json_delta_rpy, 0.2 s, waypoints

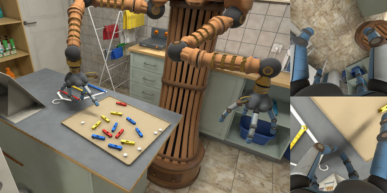R 579 -534 63, -1 0 -100, 98 -22 -1, 20, tips 0 -20 179, 145 0 158, 0 19 178, -146 0 158. L 580 377 150, 0 0 -100, 0 -100 0, 195, tips 0 110 179, 110 0 179, 0 -110 179, -110 0 179. Base. Camera 1440 141 704, -83 -25 -50, -32 94 6

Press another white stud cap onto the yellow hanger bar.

{"right": {"position": {"x": 49.0, "y": 40.5, "z": -0.3}, "rotation": {"roll": 0.1, "pitch": -0.6, "yaw": -3.0}, "grip": 0.11, "thumb": {"thumb_x": 0.0, "thumb_y": 0.7, "thumb_z": 0.1}, "index": {"index_x": -0.8, "index_y": 0.0, "index_z": 0.5}, "middle": {"middle_x": 0.0, "middle_y": 0.4, "middle_z": 0.2}, "ring": {"ring_x": 0.1, "ring_y": 0.0, "ring_z": 0.1}}, "left": {"position": {"x": -0.2, "y": 0.0, "z": -0.1}, "rotation": {"roll": -0.1, "pitch": 0.0, "yaw": 0.0}}, "base": {"forward": 0.0, "left": -0.1, "turn_left": 0.0}}
